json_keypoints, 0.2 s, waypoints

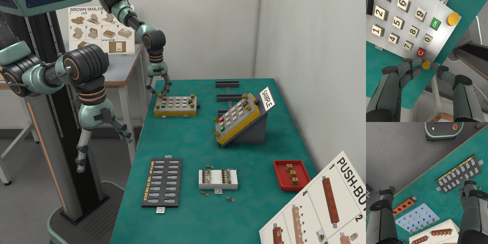R 476 -204 202, 0 0 -100, 0 100 0, 126, tips 0 -75 146, 12 74 147, -12 74 147. L 183 327 57, 0 0 -100, -51 -86 0, 19, tips 0 19 146, 12 -18 146, -12 -18 147. Base. Camera 1031 -570 679, -53 66 -54, 79 61 -4
{"right": {"points": [476.7, -203.5, 322.3, 476.4, -276.6, 202.3, 476.4, -130.5, 202.2], "thumb": [0.0, -74.9, 145.6], "index": [11.5, 73.6, 146.7], "middle": [-11.5, 73.7, 146.7]}, "left": {"points": [183.0, 326.4, 177.4, 173.4, 309.7, 57.4, 193.4, 343.4, 57.5], "thumb": [0.0, 18.5, 145.8], "index": [11.5, -17.8, 146.3], "middle": [-11.5, -17.8, 146.8]}, "base": [0.0, 0.0, 0.000]}

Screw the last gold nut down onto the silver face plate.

{"right": {"points": [476.6, -203.2, 322.3, 476.5, -276.5, 202.4, 476.5, -130.4, 202.2]}, "left": {"points": [184.7, 326.0, 177.6, 184.1, 306.7, 57.5, 185.5, 345.7, 57.6], "thumb": [0.0, 17.8, 145.0], "index": [11.5, -17.9, 146.2], "middle": [-11.5, -18.2, 147.2]}, "base": [0.2, 0.0, 0.000]}
